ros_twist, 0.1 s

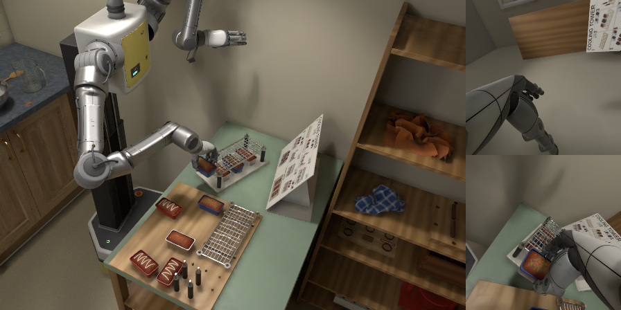R 471 -180 158, 0 0 -100, 43 90 0, 49, tips 13 18 134, 25 84 136, 7 84 135, -11 84 131. L 457 230 515, 31 88 -37, -92 18 -35, 104, tips 9 10 133, 25 -112 135, 6 -113 135, -11 -113 131. Camera 836 -1297 1245, -16 74 -66, 96 27 7

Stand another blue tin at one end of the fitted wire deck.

right_twist: {linear: {x: 0.088, y: 0.212, z: 0.046}, angular: {x: -0.01, y: 0.04, z: -0.23}}
right_gripper: {position: 0.034}
right_thumb: {thumb_x: 0.000, thumb_y: 0.000, thumb_z: 0.000}
right_index: {index_x: 0.000, index_y: 0.000, index_z: 0.000}
right_middle: {middle_x: 0.000, middle_y: 0.000, middle_z: 0.000}
right_ring: {ring_x: 0.000, ring_y: 0.000, ring_z: 0.000}
left_twist: {linear: {x: 0.000, y: 0.000, z: 0.000}, angular: {x: 0.00, y: 0.00, z: 0.00}}
left_gripper: {position: 0.104}
left_thumb: {thumb_x: 0.000, thumb_y: 0.000, thumb_z: 0.000}
left_index: {index_x: 0.000, index_y: 0.000, index_z: 0.000}
left_middle: {middle_x: 0.000, middle_y: 0.000, middle_z: 0.000}
left_ring: {ring_x: 0.000, ring_y: 0.000, ring_z: 0.000}
